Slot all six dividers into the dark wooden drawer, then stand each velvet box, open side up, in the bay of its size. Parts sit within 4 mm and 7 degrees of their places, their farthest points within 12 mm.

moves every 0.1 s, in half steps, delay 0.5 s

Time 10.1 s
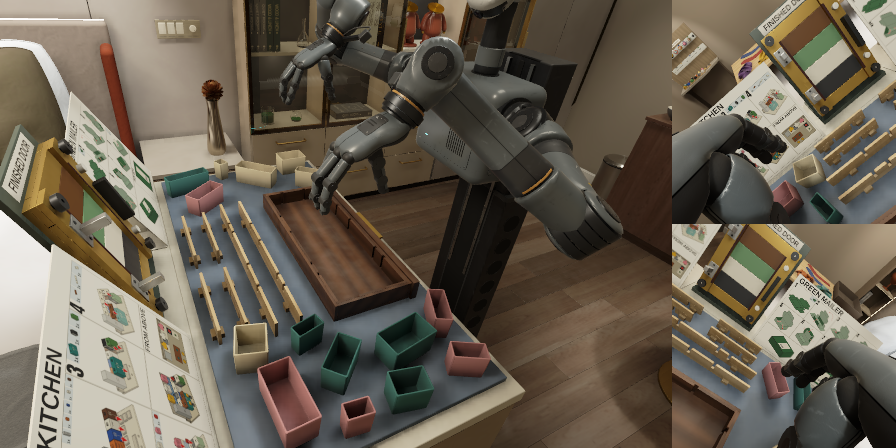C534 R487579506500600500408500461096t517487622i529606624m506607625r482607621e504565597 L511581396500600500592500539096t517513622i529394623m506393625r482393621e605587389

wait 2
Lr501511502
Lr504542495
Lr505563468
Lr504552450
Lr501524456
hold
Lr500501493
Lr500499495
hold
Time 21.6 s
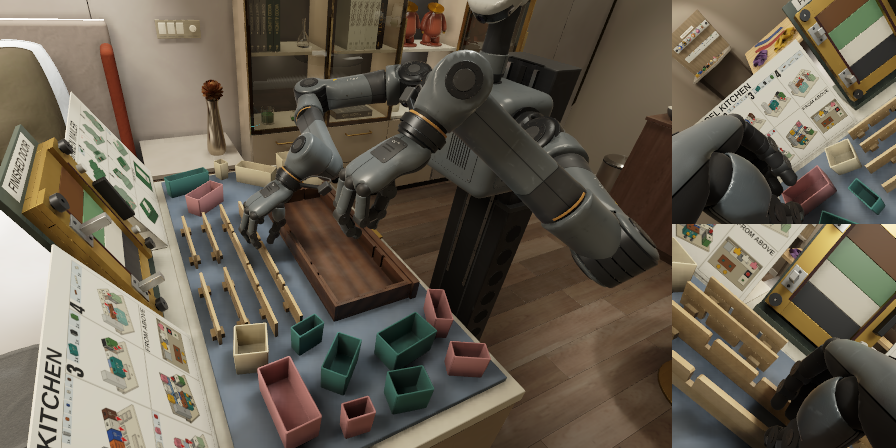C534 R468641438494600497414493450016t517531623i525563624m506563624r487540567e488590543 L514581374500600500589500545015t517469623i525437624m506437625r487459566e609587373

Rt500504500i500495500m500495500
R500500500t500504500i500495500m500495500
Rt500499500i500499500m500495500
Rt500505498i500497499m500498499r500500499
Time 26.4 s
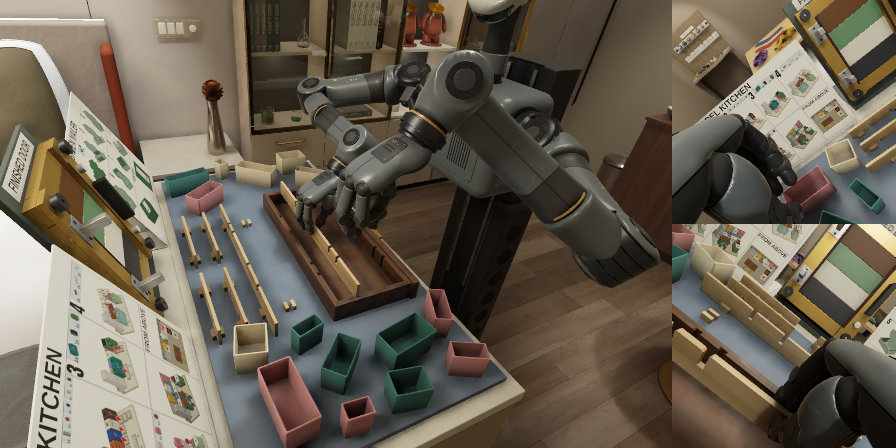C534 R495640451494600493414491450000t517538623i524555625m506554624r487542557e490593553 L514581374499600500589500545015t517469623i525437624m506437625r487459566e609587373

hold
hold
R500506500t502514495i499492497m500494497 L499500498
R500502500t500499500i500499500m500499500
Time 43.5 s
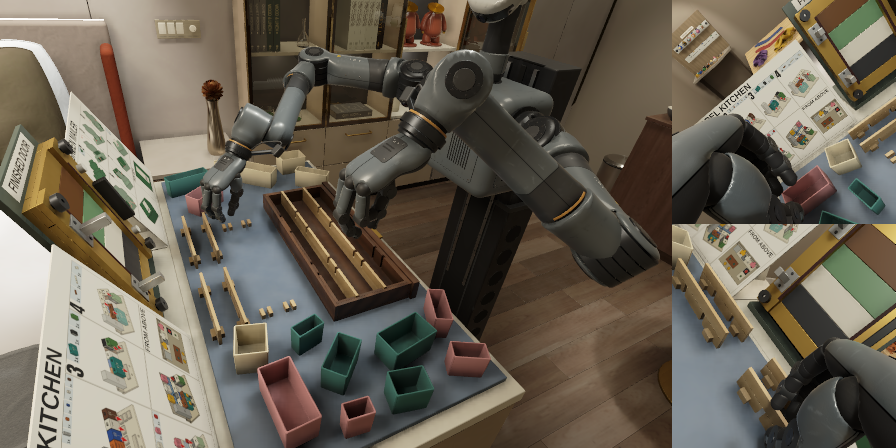C534 R442636455498600497437496423015t517531623i525563625m506563624r487540567e489573560 L514581374500600500589500545015t517469623i525437624m506437625r487459566e609587373

R487522499500514500500
R496516501500506500500e497502490
R498506501
R500498500500500500500
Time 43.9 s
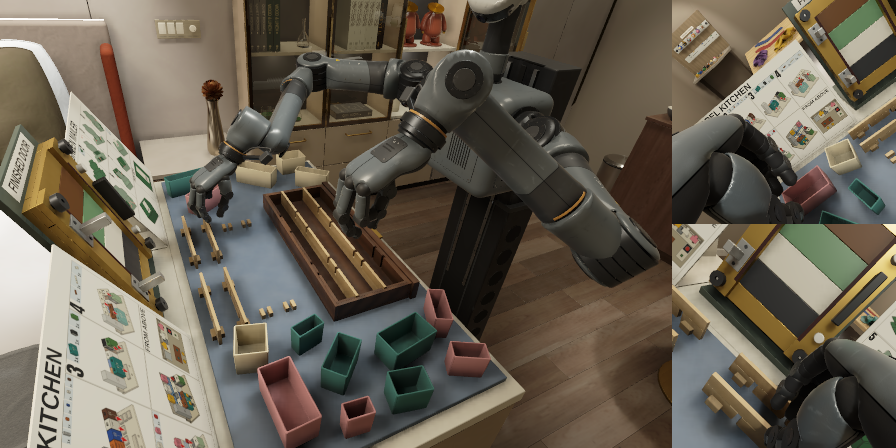C534 R435637454497600498418496443015t517531623i525563625m506563624r487540567e488576555 L514581374500600500589500545015t517469623i525437624m506437625r487459566e609587373

hold
hold
hold
hold
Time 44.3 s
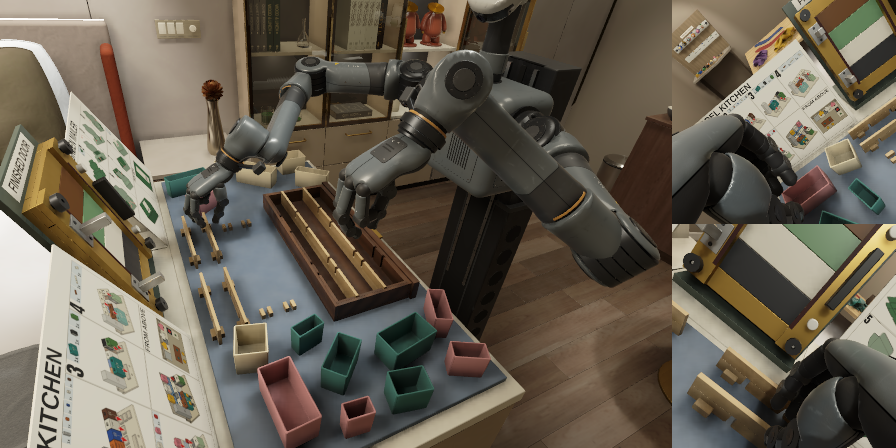C534 R433640454497600499413496451015t517531623i525563625m506563624r487540567e487578551 L514581374500600500589500545015t517469623i525437624m506437625r487459566e609587373

R500516500
R500534500t500502500i500496499m500498500
R500542500t500504500i499494499m500495500
R500536500i500495500
R501520502t500504500i500496500m500495500
R501506502t500503500i500496500m500495500
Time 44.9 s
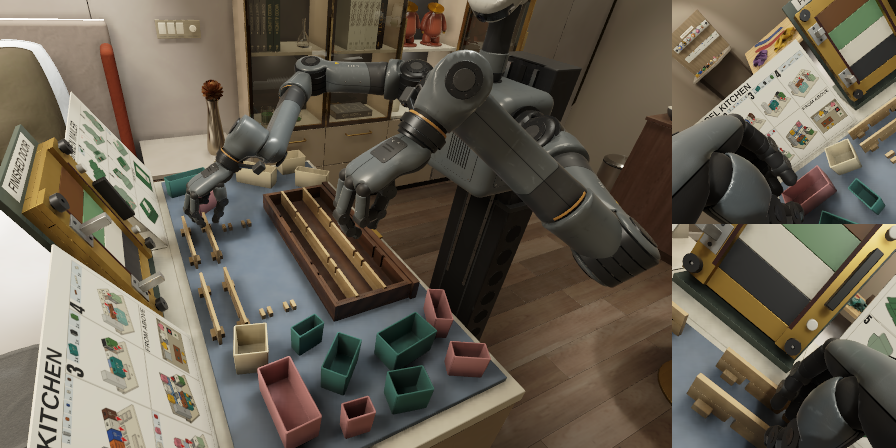C534 R433640454497600499413496451015t517531623i525563625m506563624r487540567e487577551 L514581374500600500589500545015t517469623i525437624m506437625r487459566e609587373

Rt500503500i500495500m500495500
Rt500499500i500501500m500497500
Rt501508497i500497498m500497498r500500499
R500500500t502517494i499493497m500494496r500500497
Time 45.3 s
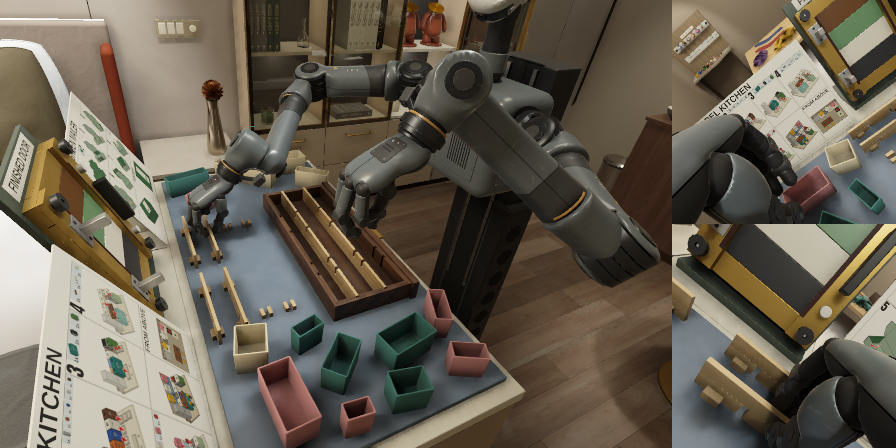C534 R433649454497600499413497451007t517535623i524558625m506558624r487540567e487581550 L514581374500600500589500545015t517469623i525437624m506437625r487459566e609587373

R500494500t503523491i499489496m500491495
R500484500m500490495r500500497
R502472499i499489496r500500497
R503462500r500500497
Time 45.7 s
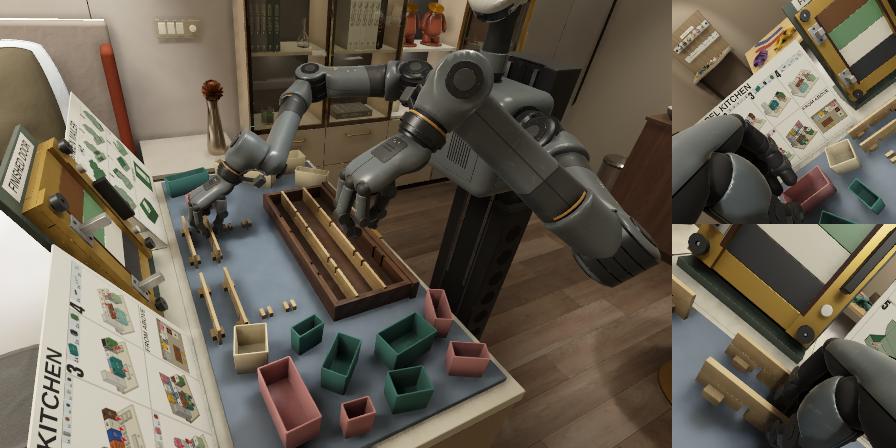C534 R433649454497600499413496451004t517535624i524556625m506555625r487540567e487582550 L514581374499600500589500545015t517469623i525437624m506437625r487459566e609587373

R501454502r500500497
R498452501r500500497e497470502
R502460499
R500470500r500501498
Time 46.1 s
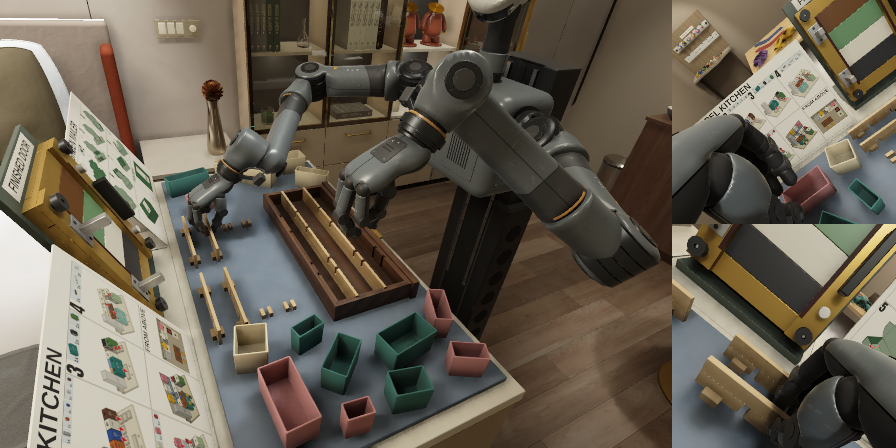C534 R433647454497600499413497451000t517538623i524555624m506555624r487540563e487581551 L514581374500600500589500545015t517469623i525437624m506437625r487459566e609587373

R500482500
hold
Ri499488495r500501499
hold
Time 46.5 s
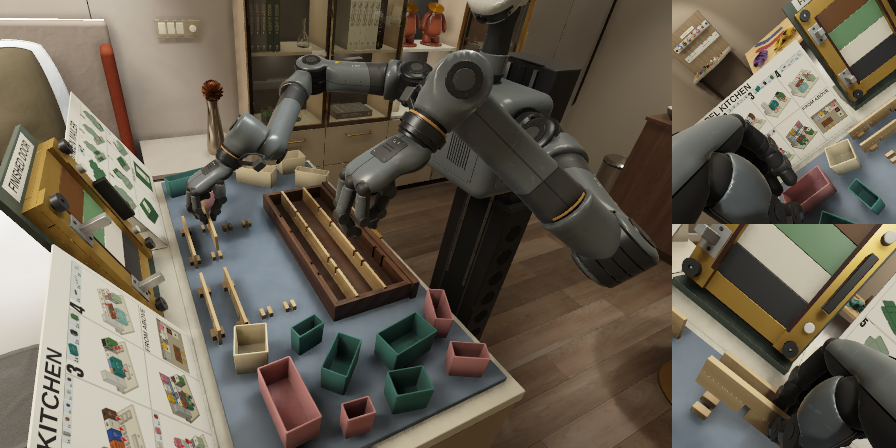C534 R433637454497600498413496451000t517538623i524555625m506554624r487540559e487577552 L514581374500600500589500545015t517469623i525437624m506437625r487459566e609587373

hold
hold
R510500497500494500500
R524500495500486500500
R539500492498478501500
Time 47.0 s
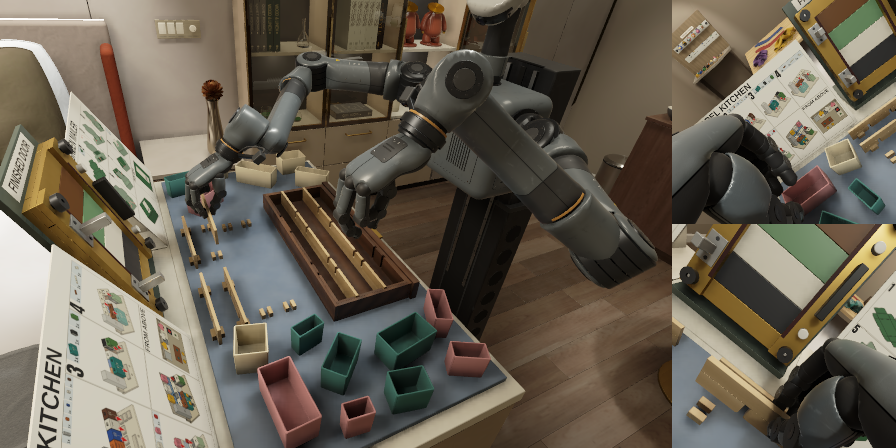C534 R433634454497600499413496451000t517538623i524555625m506554624r487542557e487575552 L514581374500600500589500545015t517469623i525437624m506437625r487459566e609587373

R552500490498472501500
R561500486499466498500
R563500485499464498500
R564500484499464498500
R566500485499464498500
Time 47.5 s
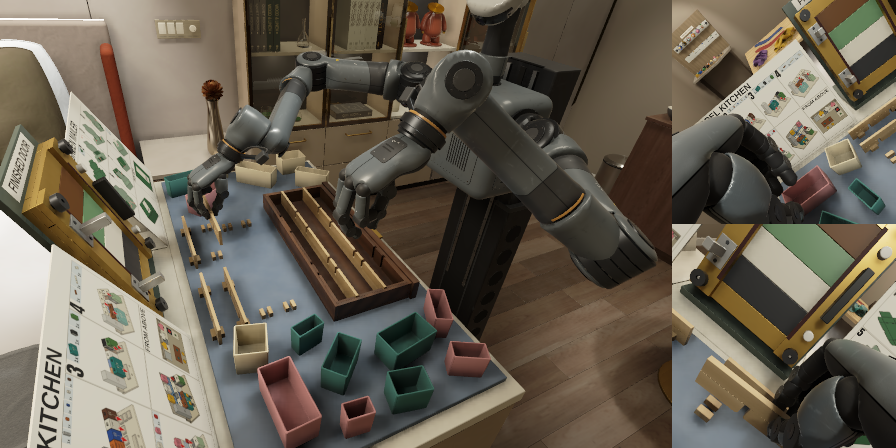C534 R435634453497600498415496447000t517538623i524555624m506554624r487542557e487575553 L514581374500600500589500545015t517469623i525437624m506437625r487459566e609587373

R566498485499462498500e503488510
R566498485499462498500e502486506
R564500484499464498500e501490504
R563502485499464498500e500494500
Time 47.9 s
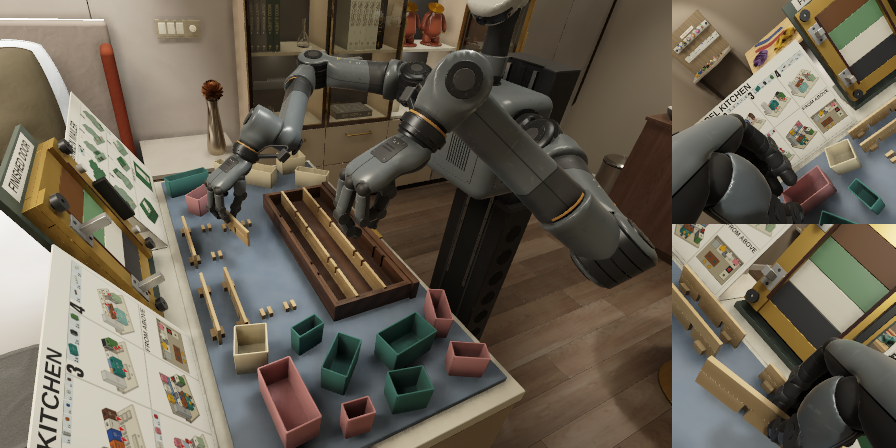C534 R447635450497600497430496429000t517538623i524555624m506554624r487542557e488574557 L514581374500600500589500545015t517469623i525437624m506437625r487459566e609587373

R563500485499464498500e499494496
R564500484499464498500e499492491
R564500484500462497500
R566500485500462497500
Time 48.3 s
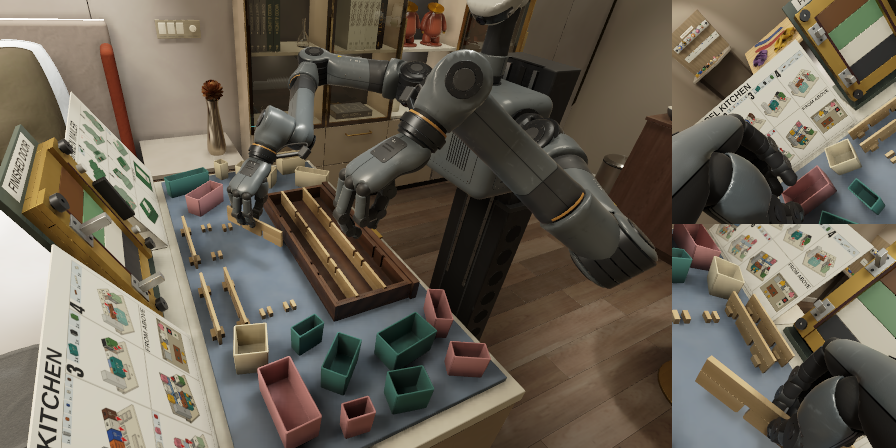C534 R462634447499600495452495412000t517538623i524555624m506554624r487542557e488572559 L514581374500600500589500545015t517469623i525437624m506437625r487459566e609587373

R564498484499464498500
R564498484499464498500
R564500484500464497500
R564500484500464497500
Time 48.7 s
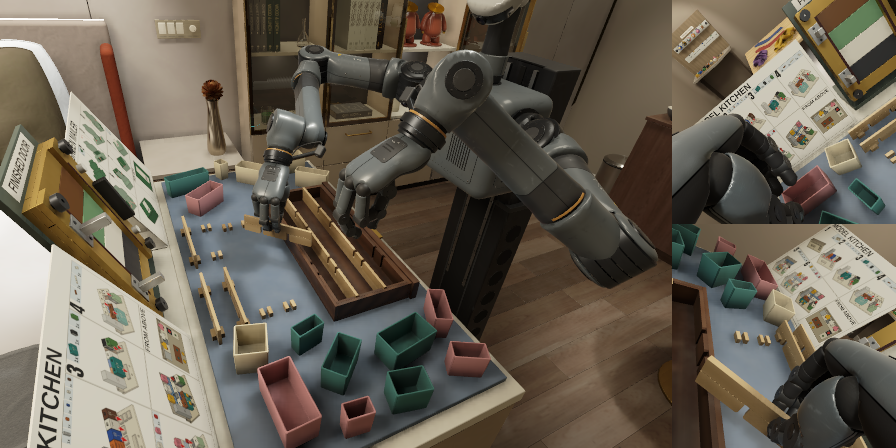C534 R475635444501600494477495403000t517538623i524555624m506554624r487542557e488571558 L514581374500600500589500545015t517469623i525437624m506437625r487459566e609587373

R563500485499464498500
R563500485500464497500
R561500486500466497500e497504468
R555500488502468499500
